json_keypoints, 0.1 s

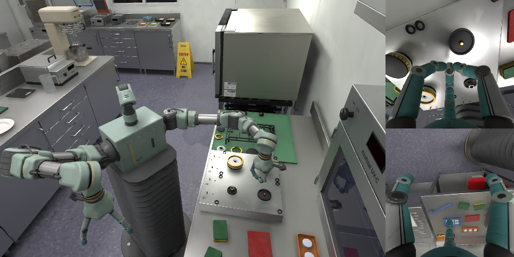R 417 -346 352, 0 0 -100, 0 100 0, 142, tips 0 -82 147, 71 41 147, -71 41 147. L 574 346 146, -1 0 -100, 73 -68 -1, 14, tips 0 15 145, 14 -8 145, -12 -7 145. Base. Camera 969 -428 1080, -60 53 -60, 68 73 -5
{"right": {"points": [416.5, -346.0, 472.3, 416.5, -427.0, 352.2, 416.6, -264.9, 352.3], "thumb": [0.0, -81.8, 146.7], "index": [70.7, 40.8, 146.7], "middle": [-70.7, 40.8, 146.7]}, "left": {"points": [575.0, 345.9, 265.6, 586.3, 334.3, 145.5, 561.4, 357.6, 145.8], "thumb": [0.0, 15.4, 145.4], "index": [13.5, -7.6, 144.8], "middle": [-12.4, -7.3, 145.1]}, "base": [0.0, 0.0, 0.000]}

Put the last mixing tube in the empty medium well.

{"right": {"points": [416.6, -346.6, 472.2, 416.6, -427.5, 352.1, 416.7, -265.4, 352.3]}, "left": {"points": [613.0, 331.6, 251.2, 620.4, 324.9, 131.2, 605.5, 338.9, 131.3], "thumb": [0.0, 5.5, 140.5], "index": [0.9, -0.8, 137.2], "middle": [0.5, 0.5, 137.3]}, "base": [0.1, -0.1, 0.000]}
